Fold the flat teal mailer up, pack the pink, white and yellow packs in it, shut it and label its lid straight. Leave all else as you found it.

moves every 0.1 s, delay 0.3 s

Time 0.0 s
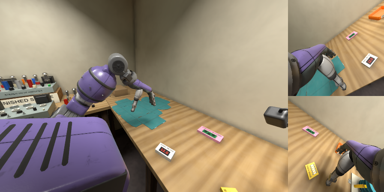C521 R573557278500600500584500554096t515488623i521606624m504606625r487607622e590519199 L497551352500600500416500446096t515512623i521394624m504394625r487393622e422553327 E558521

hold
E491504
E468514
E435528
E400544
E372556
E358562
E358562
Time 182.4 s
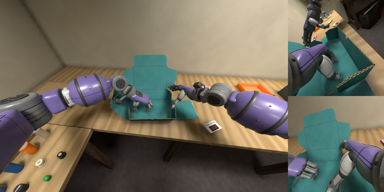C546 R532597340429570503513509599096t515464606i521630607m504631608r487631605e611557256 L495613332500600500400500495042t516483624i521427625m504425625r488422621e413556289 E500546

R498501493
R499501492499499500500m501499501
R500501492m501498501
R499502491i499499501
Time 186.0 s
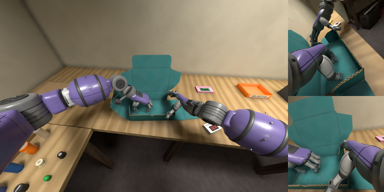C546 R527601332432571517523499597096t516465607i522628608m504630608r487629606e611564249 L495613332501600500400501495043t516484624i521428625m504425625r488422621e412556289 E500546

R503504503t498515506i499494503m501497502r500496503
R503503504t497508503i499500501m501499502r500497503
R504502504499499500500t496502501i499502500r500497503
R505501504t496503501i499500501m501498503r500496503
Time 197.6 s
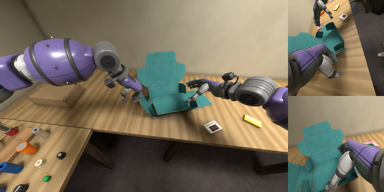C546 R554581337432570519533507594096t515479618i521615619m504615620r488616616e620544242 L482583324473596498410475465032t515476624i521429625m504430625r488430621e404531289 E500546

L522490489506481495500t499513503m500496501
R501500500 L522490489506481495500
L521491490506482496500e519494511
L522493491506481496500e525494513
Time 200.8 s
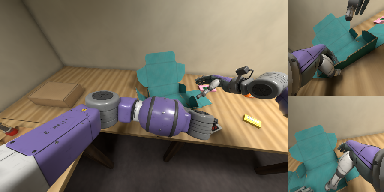C546 R564579341432571519533507594096t515479618i521615619m504615620r488616616e621540240 L532604321494597525522525406017t515469624i521437625m504437625r488437622e466559295 E500546

Lt500496500i500506500m500506500r500505500
Lt500496500i500506500m500506500r500505500
Lt500495500i500505500m500505500r500505500
Lt500499499i500502499m500501499r500505500
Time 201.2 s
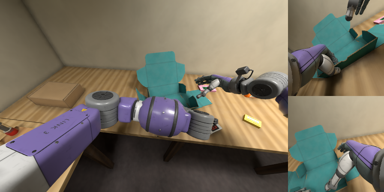C546 R564579341432571519533507594096t515479618i521615619m504615620r488616616e621540240 L532604321494597525522525406006t515465624i521444626m504444626r488443622e466559295 E500546

Lt501491496i500505497m500502498r500506500
Lt502483493i499509496m500504497
Lt502476490i499509495m501505497r501503499
Lt502477491r501504498
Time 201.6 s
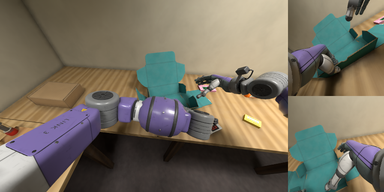C546 R564579341432571519533507594096t515479618i521615619m504615620r488616616e621540240 L532604321494597525522525406001t515464625i521449626m504448625r487449622e466559295 E500546

Lt502477491i499510495m500504498
Lm500505498
hold
hold
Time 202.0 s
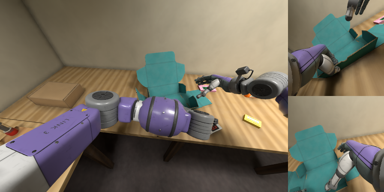C546 R564579341432571519533507594096t515479618i521615619m504615620r488616616e621540240 L532604321494597525521525406000t515462624i520449625m505449624r487450622e466559295 E500546

hold
R500500499 L499500500
hold
R500500499
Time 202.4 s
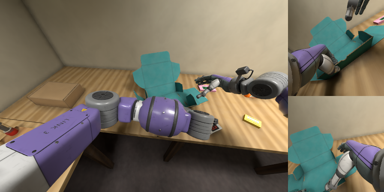C546 R564579341432571519533507594096t515479618i521615619m504615620r488616616e621540240 L532604321494597525521526406000t515462624i520448625m504449624r488452622e466559295 E500546

hold
hold
L490500498500502500500e487506501
L480500496500505500500
L474500494500507499500
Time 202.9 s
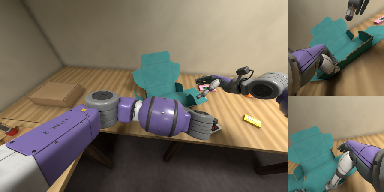C546 R564579341432571519533507594096t515479618i521615619m504615620r488616616e621540240 L532604321494597525521526406000t515462624i520448625m504449624r488452622e465559295 E500546

L475500495500507499500
L475500495500507500500
L475500495500507500500
L475500494500507500500e467494501
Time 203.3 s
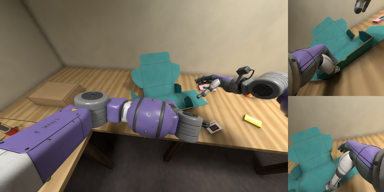C546 R564579341432570519533507594096t515479618i521615619m504615620r488616616e621540240 L525604320497597525514526404000t515462624i520448625m504449624r488452622e457560295 E500546

L474501494500507500500e467493500
L475500495500507500500e467493499
L474501496500507500500e465494497
L476500496500507500500e467493495
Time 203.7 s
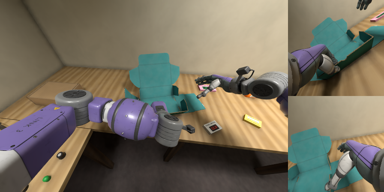C546 R564579341432570519533507594096t515479618i521615619m504615620r488616616e621540240 L515604317499597526504526404000t515462624i520448625m504449624r487451622e444560296 E500546

L478500496499507500500e469493494
L486500497e481495496
hold
hold
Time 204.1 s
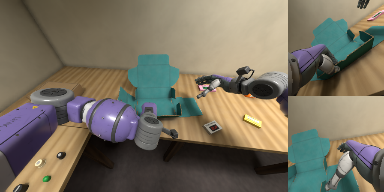C546 R564579341432570519533507594096t515479618i521615619m504615620r488616616e621540240 L505604316502596526494526404000t515462624i520448625m504449624r487451622e430557295 E500546

hold
R493503507499496500500t500503501i500499501m500498501r500497502 Lt501479492i500513495
R485505514497491501500i500499500m500499500r500496502
R477508521495487502500t500516505i500492503m500496501
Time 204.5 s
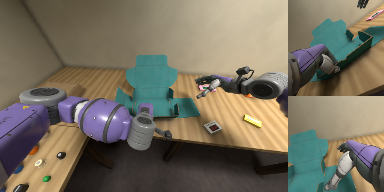C546 R564579341432571519533507594096t515479618i521615619m504615620r488616616e621540240 L502604315502597525492525404000t515462624i520448625m504449624r488452622e425555294 E500546

R474509524494485502500t500502501i500498501m500500501
R469512524494484502500t500510503i500494502m500497501e475522544
R467513522495485502500t500524503i500487504m500492502
R468515514497491501500t500495499i500503500m500501500
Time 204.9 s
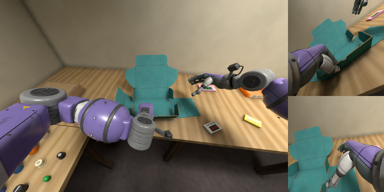C546 R558581346429570506520512597096t515488621i521610620m504613621r488612618e617546248 L502604315502597525492525404000t515462624i520448626m504449624r488452622e425555294 E500546

R472517505499496500500t500501500i500501500m500499501
R483512500t500482496i501507498m500503500
R494504499t500490497m500501500
R499500500
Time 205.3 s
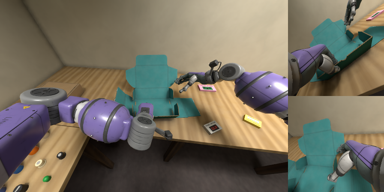C546 R545587353428568489503519598096t515494623i521607622m504610622r488612618e608555263 L502604315502597525492525404000t515462624i520448626m504449624r488452622e425555294 E500546

hold
R500501500
R500506496
R499511491500499500500
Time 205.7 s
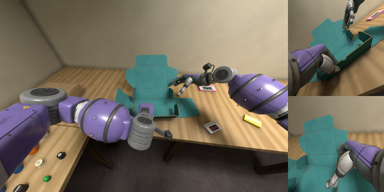C546 R542589353428568489502518598096t515483620i521611621m504611622r488612618e606557265 L502604315502597525492525404000t515461624i520448626m504449624r488452622e425555294 E500546

R497513489
R495511490
R496508493
R497506494
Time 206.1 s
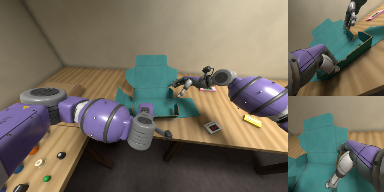C546 R541592351428568489502518598096t515483620i521611621m504612622r488612618e606557264 L502604315502597525492525404000t515461624i520448626m504449624r488452622e425555294 E500546

R497503493
R498501491
R498500490
R499500491i499500500
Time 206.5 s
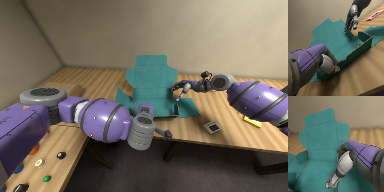C546 R540595347428568489502518598096t515483620i522611621m504612622r488612618e607558261 L502604315502597525492525404000t515462624i520448626m504449624r488452622e425555294 E500546

R499500491
R499500491
R499501491
R499501491i498499500m501499501
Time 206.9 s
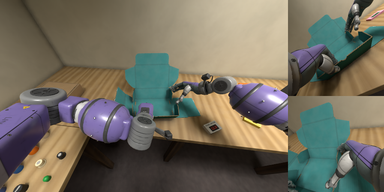C546 R539595344428568489502518598096t515483620i522612621m504612622r488612618e609557258 L502604315502597525492525404000t515462624i520448626m504449624r488452622e425555294 E500546

R499502491499499500500
R499502491
R499503492
R499504492
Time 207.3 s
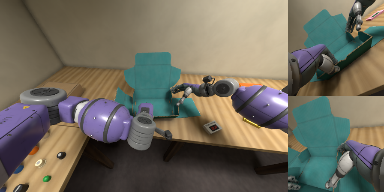C546 R539595340428568489502518598096t515483620i522612621m504613622r488612618e611557256 L502604315502597525492525404000t515462624i520448626m504449624r488452622e425555294 E500546

R499504492m501498501
R499505492
R499505492i497500501
R499506493m501497500
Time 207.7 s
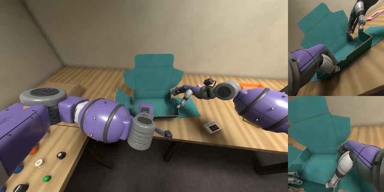C546 R538596337428568488501518598096t515483620i522611621m504613622r488612618e612556254 L502604315502597525492525404000t515461624i520448626m504449624r488452622e425555294 E500546

R499505495
Ri496499500
hold
hold
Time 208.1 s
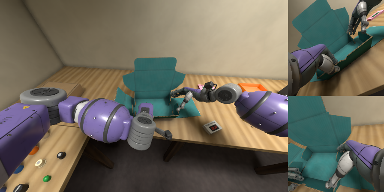C546 R538597334428568489501517598096t515483620i522612622m504611622r488612618e613556252 L502604315502597525492525404000t515461624i520448626m504449624r488452622e425555294 E500546

Ri495497499 L500500503497500500500
Rm501500500 L499499506494500500500
L499499508492500500500
L499499508491500499500
